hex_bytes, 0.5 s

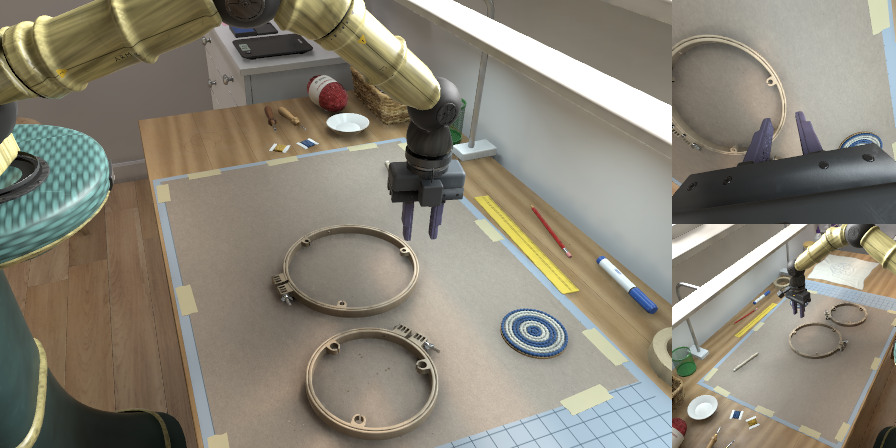R 138 551 761, 0 100 0, 100 0 9, 32. Camera 1394, 0 58 82, 100 0 0

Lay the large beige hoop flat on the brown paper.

8D48128F38017F57D6B4B
